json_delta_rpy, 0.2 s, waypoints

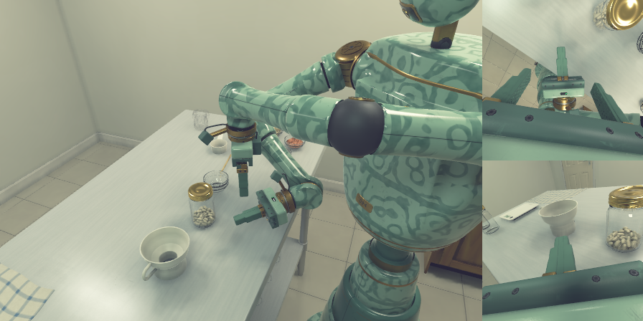R 435 -137 99, 98 -7 -18, -7 -100 0, 0. L 415 -137 230, -1 0 -100, -36 -93 0, 97. Camera 653 512 729, -28 -79 -54, -93 36 -4

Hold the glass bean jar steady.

{"right": {"position": {"x": 0.7, "y": -8.7, "z": -0.4}, "rotation": {"roll": 0.2, "pitch": 0.5, "yaw": -2.0}, "grip": 0.36}, "left": {"position": {"x": -0.4, "y": 0.3, "z": -0.4}, "rotation": {"roll": -0.1, "pitch": -0.1, "yaw": 0.1}}}
